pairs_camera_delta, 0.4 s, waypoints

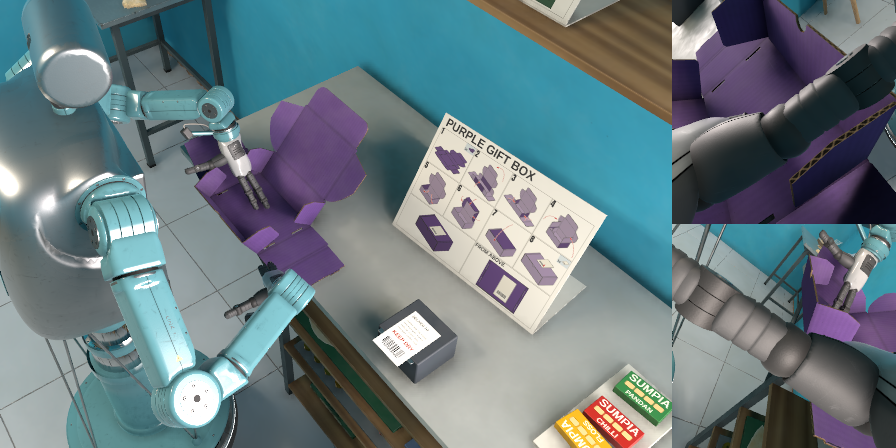R -127 181 1561, 0 65 76, -29 -73 62, 96, tips 122 1 31, 27 143 97, 4 152 104. L -257 -106 1821, -18 47 86, -66 -71 25, 96, tips 122 -1 31, 27 -144 96, 4 -159 94. Base. Camera 2091, -1 -67 -74

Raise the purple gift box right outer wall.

R: position x=-24 y=+45 z=+34 rotation rx=+15.1 ry=-0.1 rz=+5.6 thumb thumb_x=+0 thumb_y=+0 thumb_z=+0 index index_x=+0 index_y=+0 index_z=+0 middle middle_x=+0 middle_y=+4 middle_z=-5 | L: position x=-5 y=+4 z=+10 rotation rx=+2.8 ry=-3.3 rz=+2.2 thumb thumb_x=+0 thumb_y=+0 thumb_z=+0 index index_x=+0 index_y=+1 index_z=+1 middle middle_x=+0 middle_y=+16 middle_z=+18 | base forward=+0 left=+0 turn_left=+0.0
